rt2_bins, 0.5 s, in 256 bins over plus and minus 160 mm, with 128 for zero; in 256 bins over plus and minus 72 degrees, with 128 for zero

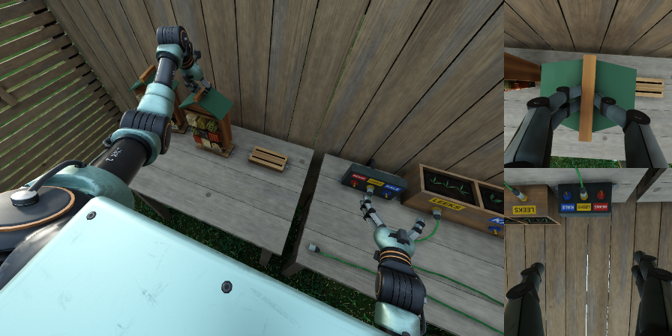R 479 -265 297, 96 -8 -28, 6 100 -7, 126, tips 0 -75 146, 12 74 147, -12 74 147. L 691 504 361, 34 2 -94, 2 -100 -2, 12, tips 0 14 144, 12 -15 146, -12 -15 146. Base. Camera 120 30 841, 51 22 -83, 40 -92 0

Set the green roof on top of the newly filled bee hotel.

0 128 128 128 128 128 128 0 128 128 128 128 128 128 128 128 128 128 128 117 129 128 128 254 128 128 128 128 128 128 128 128 128 128 128 128
